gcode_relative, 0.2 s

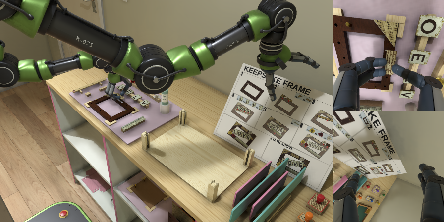R 721 -590 328, 61 -35 -71, 61 -36 71, 126, tips 0 -75 146, 12 74 147, -12 74 147. L 521 58 40, 0 1 -100, 100 -1 0, 10, tips 0 15 129, 12 -12 131, -12 -12 131. Base. Camera -78 -876 769, 56 58 -60, 73 -69 1

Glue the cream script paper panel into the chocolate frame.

T2 G91 G1 X-1.7 Y-3.0 Z-3.1 A0.0 B0.0 C-0.2 S0.0
